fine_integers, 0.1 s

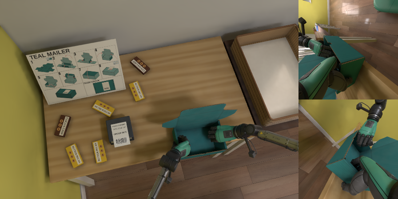R 551 85 826, 26 2 -97, -12 99 -1, 38, tips 15 21 124, 21 74 126, 4 74 125, -13 74 122, -27 76 110. L 525 295 843, 65 20 -73, -3 97 23, 3, tips 14 -37 123, 19 -57 125, 5 -55 123, -12 -51 119, -27 -55 109. Base. Camera 252 442 2121, 37 -2 -93, -5 -100 0
55089,8499,82571,-1692,28753,106,3795,1518,2087,12429,2116,7411,12580,387,7353,12527,-1277,7434,12182,-2701,7554,10956,52526,29541,84305,679,24117,3018,339,1430,-3729,12318,1901,-5679,12498,486,-5457,12331,-1180,-5053,11941,-2711,-5543,10946,0,0,0

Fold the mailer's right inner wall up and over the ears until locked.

55223,8491,82429,-1691,28769,96,3788,1531,2051,12432,2112,7327,12576,389,7373,12510,-1273,7422,12175,-2704,7575,10955,52649,29534,84161,679,24119,3020,0,1556,-7453,10217,1976,-3512,11459,501,-4958,12120,-1136,-4738,11795,-2716,-5539,10947,-2,-5,-2
